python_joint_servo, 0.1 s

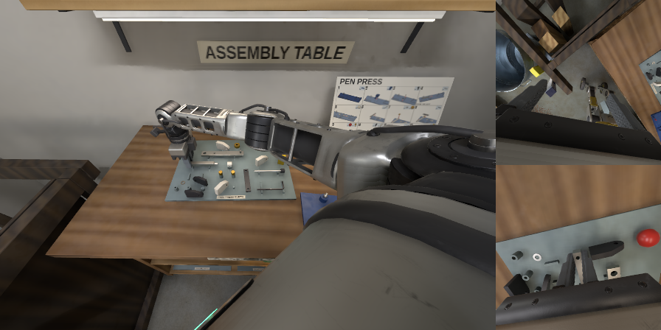R joints 67 13 -68 48 -118 86 -22, 578 -138 881, 0 0 -100, 80 -60 0, 14. L joints -26 134 36 81 128 -97 17, 437 362 1250, 0 0 -100, 0 -100 0, 110. Torso joints 474. Base. Head -38 48. Camera 102 -49 1345, 53 -41 -74, -62 -79 0
right.servo_j([1.163, 0.226, -1.186, 0.831, -2.054, 1.500, -0.382])
right.gripper.move(0.014)
left.servo_j([-0.462, 2.332, 0.633, 1.411, 2.227, -1.693, 0.294])
left.gripper.move(0.110)
torso.move(0.474)
base.move(0.000, 0.000, 0.000)
head.move(-0.665, 0.837)

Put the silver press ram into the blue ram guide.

right.servo_j([1.168, 0.230, -1.185, 0.841, -2.051, 1.509, -0.378])
right.gripper.move(0.000)
left.servo_j([-0.461, 2.331, 0.633, 1.412, 2.227, -1.693, 0.294])
